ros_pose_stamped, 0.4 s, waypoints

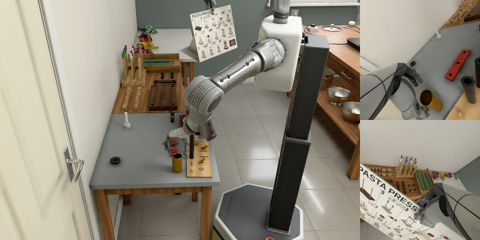R 501 -624 562, -21 10 -97, 88 -41 -23, 0, tips 17 44 133, 25 56 136, 7 56 135, -11 46 60. L 428 332 123, 0 0 -100, -100 0 0, 62, tips 12 -12 134, 26 -90 135, 7 -90 136, -11 -43 71. Base. Camera 41 1475 1007, 27 -82 -51, -95 -31 0
right_pose: {position: {x: 0.5007, y: -0.6237, z: 0.5617}, orientation: {x: -0.839, y: -0.532, z: 0.062, w: 0.099}}
right_gripper: {position: 0.0000}
right_thumb: {thumb_x: 0.0175, thumb_y: 0.0438, thumb_z: 0.1334}
right_index: {index_x: 0.0255, index_y: 0.0558, index_z: 0.1356}
right_middle: {middle_x: 0.0066, middle_y: 0.0560, middle_z: 0.1351}
right_ring: {ring_x: -0.0108, ring_y: 0.0462, ring_z: 0.0603}
left_pose: {position: {x: 0.4279, y: 0.3316, z: 0.1227}, orientation: {x: 0.706, y: -0.708, z: 0.001, w: 0.001}}
left_gripper: {position: 0.0616}
left_thumb: {thumb_x: 0.0123, thumb_y: -0.0120, thumb_z: 0.1339}
left_index: {index_x: 0.0257, index_y: -0.0897, index_z: 0.1354}
left_middle: {middle_x: 0.0065, middle_y: -0.0899, middle_z: 0.1355}
left_ring: {ring_x: -0.0108, ring_y: -0.0433, ring_z: 0.0711}
base: {forward: 0.0000, left: 0.0000, turn_left: 0.000}

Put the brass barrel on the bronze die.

right_pose: {position: {x: 0.5005, y: -0.6238, z: 0.5624}, orientation: {x: -0.839, y: -0.532, z: 0.062, w: 0.099}}
right_thumb: {thumb_x: 0.0165, thumb_y: 0.0909, thumb_z: 0.1024}
right_index: {index_x: 0.0166, index_y: 0.0229, index_z: 0.1147}
right_middle: {middle_x: 0.0045, middle_y: 0.0340, middle_z: 0.1210}
right_ring: {ring_x: -0.0107, ring_y: 0.0462, ring_z: 0.0602}
left_pose: {position: {x: 0.4284, y: 0.3319, z: 0.1185}, orientation: {x: 0.706, y: -0.708, z: 0.001, w: 0.001}}
left_gripper: {position: 0.0620}
left_thumb: {thumb_x: 0.0125, thumb_y: -0.0117, thumb_z: 0.1339}
left_index: {index_x: 0.0258, index_y: -0.0899, index_z: 0.1354}
left_middle: {middle_x: 0.0065, middle_y: -0.0901, middle_z: 0.1356}
left_ring: {ring_x: -0.0115, ring_y: -0.0433, ring_z: 0.0712}
base: {forward: 0.0000, left: 0.0002, turn_left: 0.000}
